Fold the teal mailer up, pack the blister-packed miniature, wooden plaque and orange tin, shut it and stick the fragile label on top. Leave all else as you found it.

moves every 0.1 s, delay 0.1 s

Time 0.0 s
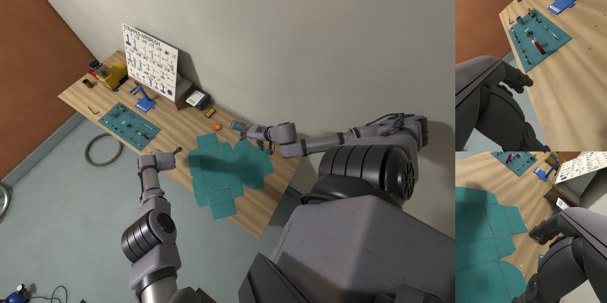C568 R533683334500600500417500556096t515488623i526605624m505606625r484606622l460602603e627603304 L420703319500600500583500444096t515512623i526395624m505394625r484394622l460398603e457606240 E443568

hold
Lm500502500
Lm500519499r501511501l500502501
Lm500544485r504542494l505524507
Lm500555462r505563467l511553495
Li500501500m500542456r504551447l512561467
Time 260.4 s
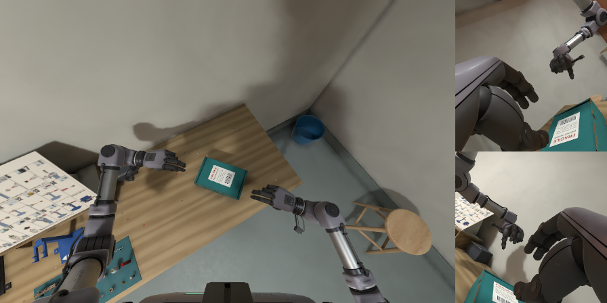C569 R530670265423558527446418519040t515519624i523575625m505574625r489540566l473538559e599637176 L449667293572570493431572506041t515481625i523425626m505426626r489460566l473462559e401641222 E500569

done
